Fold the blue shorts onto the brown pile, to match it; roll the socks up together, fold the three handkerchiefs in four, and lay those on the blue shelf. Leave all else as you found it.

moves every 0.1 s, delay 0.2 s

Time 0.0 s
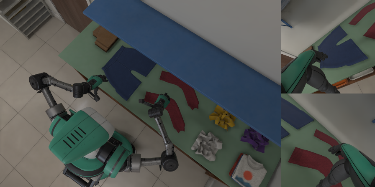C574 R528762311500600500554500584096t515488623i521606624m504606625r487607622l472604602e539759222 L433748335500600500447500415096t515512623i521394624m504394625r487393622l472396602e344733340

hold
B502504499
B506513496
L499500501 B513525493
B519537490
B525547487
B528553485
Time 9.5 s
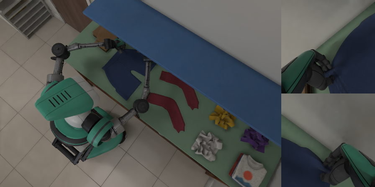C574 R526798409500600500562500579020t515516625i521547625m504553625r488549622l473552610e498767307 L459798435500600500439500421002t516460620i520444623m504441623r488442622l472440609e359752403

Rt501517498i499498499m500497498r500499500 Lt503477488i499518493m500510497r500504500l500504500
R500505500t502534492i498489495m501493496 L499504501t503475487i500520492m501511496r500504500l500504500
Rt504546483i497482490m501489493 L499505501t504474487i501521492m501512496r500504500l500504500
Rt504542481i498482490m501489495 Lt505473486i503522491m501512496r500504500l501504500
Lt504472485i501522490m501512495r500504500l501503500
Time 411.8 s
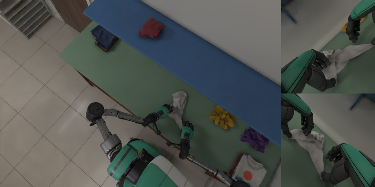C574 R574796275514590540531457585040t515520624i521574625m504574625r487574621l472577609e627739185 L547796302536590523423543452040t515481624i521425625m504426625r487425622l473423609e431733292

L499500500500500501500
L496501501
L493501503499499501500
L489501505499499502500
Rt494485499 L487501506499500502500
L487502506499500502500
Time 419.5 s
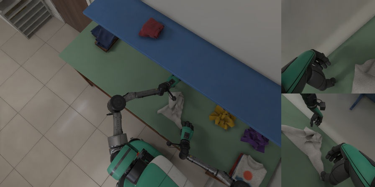C574 R575796274514591540531458585040t515520623i521574625m504574625r487574621l472577609e627740185 L567794359528593525431537438035t515478625i521427625m504429625r487428622l473425609e462730303

L497476481497498504500t499500500i500499500l500500499e494478497
Rt496487501 L499480472495497505500i500501500e496479497
L500484463495496505500t500501500e496483497
Rt496488501 L501488456495495506500l500500501
L502489454494496506500
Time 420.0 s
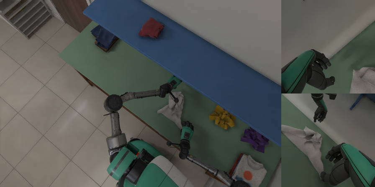C574 R575796274514590540531457585040t515519623i521574625m504574625r487574621l472577609e627739185 L565783350523595521432531434031t515476624i521430625m504430625r487430622l472427609e459721301

Rt496488501 L504492454494496506500
L506496456494496506500
L507502459493495506500e517491501
Re500502500 L509512463492495507500e523493501
L510522466491495508500e528498502
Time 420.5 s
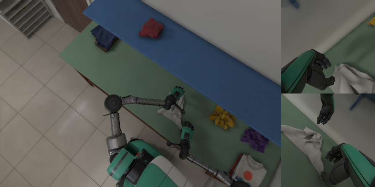C574 R574796274514591540531458585039t515520624i521574625m504574625r487574621l472577609e627739185 L566779327512598513435518426030t515475624i521431625m504430625r487430622l472428610e460716301

L508526475492496506500e523503502
L504529486494498504500e517507502
L502524496497499502500e509509502
L501518500e507506501
L500511500e503506501
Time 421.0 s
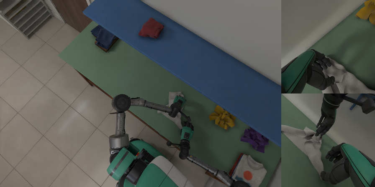C574 R574796274514591540531458585039t515520624i521574625m504574625r487574621l472577609e627739185 L568791314502600502439502421030t515475624i521431625m504430625r487430622l472428610e471716301

L500505500e502501500
Le500500500
hold
hold
hold
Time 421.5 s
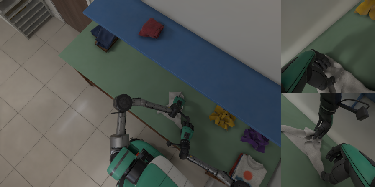C574 R574796274514591540531458585039t515520624i521574625m504574625r487574621l472577609e627739185 L569795314501600501439502420030t515475624i521431625m504430625r487430622l472428610e472718302

L500501500
L501503500500500501500
L501504499
L501505499
L500505499
Rt496487500 L500504500
L501502500499499500500
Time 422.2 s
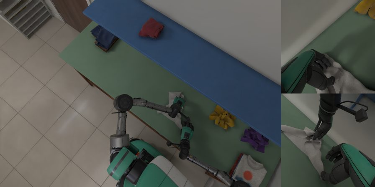C574 R574796274514591540531458585039t515520624i521574625m504574625r487574621l472577609e627739185 L569796313501600502439502420030t515475624i521431625m504430625r487430622l472428610e473718302

L501501500i500499501
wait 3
Li500501500
L500501500
L500502500
L500503500i500501499
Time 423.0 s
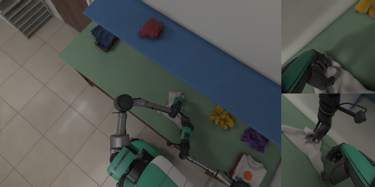C574 R574796274514591540531458585040t515520624i521574625m504574625r487574621l472577609e627739185 L569797313501600501440501420030t515475624i521430626m504430625r487430622l472428610e474719302

hold
Rt497487501 L501502500
L501502500t500501500
L500503500
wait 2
Lt500498500i500502500m500503500r500503500l500502500
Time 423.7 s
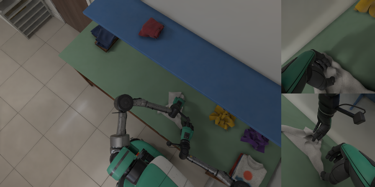C574 R574796274514591540531458585039t515520624i521574625m504574625r487574621l472577609e627739185 L569798313501600501440501420030t515476624i521431625m504431625r487430622l472428610e474719302

Lt500496500i500504500m500505500r500505500l500504500
Lr500505500l500505500
Rt497486500 L500503500t500496500i500504500m500505500r500505500l500505500
Lt500496500i500504500m500505500r500505500l500506499
Lt500496500i500504500m500505500r500505500l500506499
Lt500495500i500504500m500505500r500505500l500506500
Lt500494500i500504500m500505500r500506500l500504500
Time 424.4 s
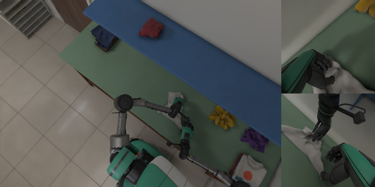C574 R575796274514590540531457585040t515520624i521574625m504574625r487574621l472577609e627739185 L569798313501600501440501420021t515474624i521436625m504439625r487438622l472436609e474719302

Lt500493500i500504500m500505500r500506500l500505500
Lt500498499i500505500m500505500r500506500l500505500
Rt496486500 Li500505500m500505500r500506500l500505500
Li500505500m500505500r500506500l500505500
Rt496486501 Li500505500m500505500r500506499l501505500
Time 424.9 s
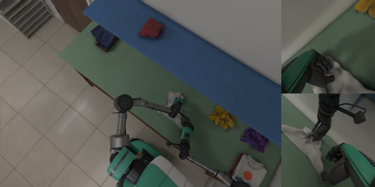C574 R575796274514590540531457585039t516520624i521574625m504574625r487574621l472577609e627739185 L569798313501600500440501420013t515471625i521442625m504445625r487445622l472443609e474719302

Li500506500m500505500l501505500
Li500506499
Li500506498r500501500l500502500
Lt502482495i499509496m501505497
Lt504468488i498514493m501509495
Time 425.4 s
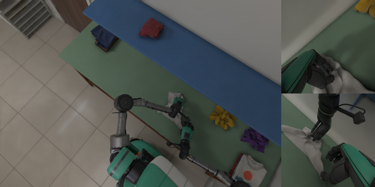C574 R575796274514591540531457585040t515520624i521574625m504574625r487574621l472577609e627739185 L569798314501600501440501420006t515471624i521449626m504452626r487453621l473451609e474719302

L500504499t505460480i498518490m501511493
Lm502511494
Lt505462480i497519490
Rt496486500 Li497520490
Lt505462480i498521489
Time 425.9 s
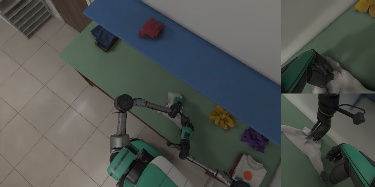C574 R574796274514590540531457585040t515520624i521574625m504574625r487574621l472577609e627739185 L569798313501600501440501420000t516466623i521453624m504453624r487453621l472451609e474719302

Lt505461480
Lt505460479i497521488
hold
hold
L500503501t505460479
hold
hold
L500504500
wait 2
L500498500500501500500
L499492500500502500500
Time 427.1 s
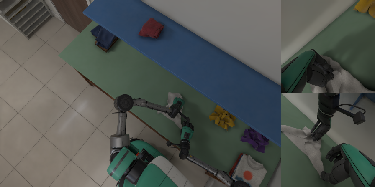C574 R574796274514590540531457585040t515520624i521574625m504574625r487574621l472577609e627739185 L569798313501600501440501420000t515465624i521453624m503453625r487453621l472451609e474719302

L498485500501503500500
L496481500501505500500
L493482499500508500500m502512493
L489486499499511499500
L485489500499513499500
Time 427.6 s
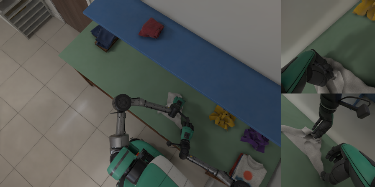C574 R575796274514591540531458585040t515520624i521574625m504574625r487574621l472577609e627739185 L567792313501600502435502424000t517462623i522451625m503454625r487453621l472451609e469717302

L481493500498514499500
L479495499498515499500
L478496499498515499500e467500493
L478498499499514499500
L479499498499513499500
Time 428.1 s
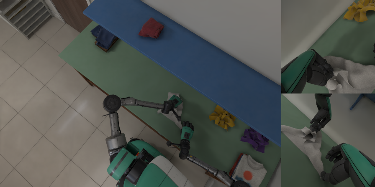C574 R575796274514591540531458585040t515520624i521574625m504574625r487574621l472577609e627739185 L559788313502600499421501439000t517462623i522451625m504454625r487453621l472451609e456717300

L479502497499513499500
L480502497499512499500
L481504497499511500500
L483505497499509500500
L487504497499507500500
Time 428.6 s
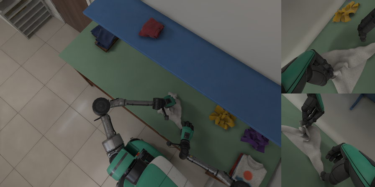C574 R575796274514591540531458585040t515520624i521574625m504574625r487574621l472577609e626739185 L548788312504600497408502460000t517461623i522451625m504454625r487453621l472451609e442720296

L491503498499505500500
L496502499499503501500
Rt496487500
hold
hold
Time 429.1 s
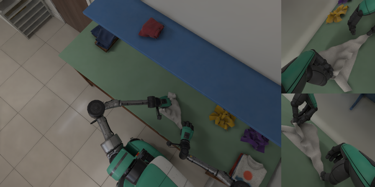C574 R575796274514591540531457585040t515520624i521574625m504574625r487574621l472577609e626739185 L542790311503600495404502471000t516461623i522451625m504453625r487453621l472451609e436722294

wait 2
R500505499498497499500
R500505500496494499500
R500505501494491500500
R499505502492488500500t497487501
R498505502491487499500
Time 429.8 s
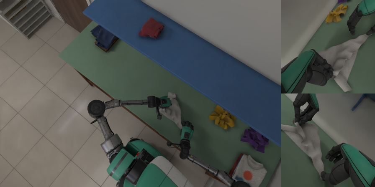C574 R574796275513591539528459587040t515520624i521574625m504574625r487574621l472577609e627738184 L542790311502600495404501471000t516461623i522451625m504453625r487453621l472451609e436722294

R498504501491487499500
R498504501491487500500
R498504501492486500500t497488500
R498504501492486500500
R498504501492487500500t498489500
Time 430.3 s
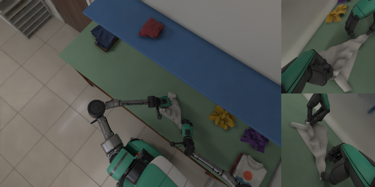C574 R573797276506596527508473596041t514519624i521574625m504574625r487574621l472577609e628731183 L542790311502600495404501471000t516461623i522451625m504453625r487453621l472451609e436722294

R498504501491487500500
R498503501491487500500t501502500i500498500m500499500r500495500l500495500
R498503501492486500500t502511499i500495499m500497499
R497503502492487500500t502518497i500492499m500496499
R497502502493488500500m500496499r500498500l500497500
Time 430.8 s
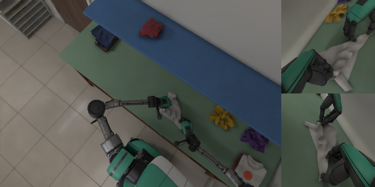C574 R571798276501599512483489598041t514517624i521573625m504574625r487572621l472574609e626720186 L542790311502600495404501471000t516461623i522451625m504453625r487453621l472451609e436722294

R497501503494490500500t501508499m500496500r500497500l500496500
R498501502496492500500t500500501r500495500l500495500
R499501501497495500500t499496502i500500501l500496500
Rm500498500r500496500l500496500
R500502499t500496501
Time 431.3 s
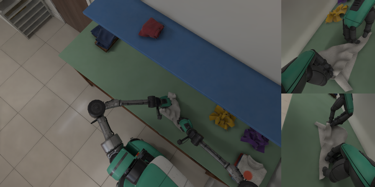C574 R570799277500600501465499594020t516532623i521566624m504568624r487566621l472568609e622714192 L542790311502600495404501471000t516461623i522451625m504453625r487453621l472451609e436722294

Rr500497500l500497500
R499503499
Rm500499501
hold
Rt500498501
hold
Rt500499500i500500501m500499500r500499500
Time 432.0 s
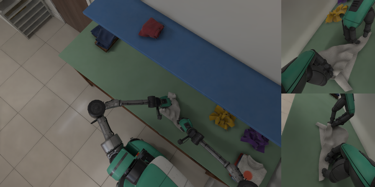C574 R570798277500600501465499593022t515529624i521565625m504566625r487561621l472563609e622714192 L542790311502600495404501471000t516461623i522451625m504453625r487453621l472451609e436722294

Rt501511497i500494499m500496499l500499500
Rt502525491i500487496m500492497
Rt504536483i500480492m500489496r500499501l501498500
Rt504528485i499483493m500490496r500498501l501498500
Rt503518490i499486494m501493498r500497500l500497500
R500500500t499483508i500504503m500504504r500497500l500497500
Rt499487508i500503503m500502504r500494500l500495500
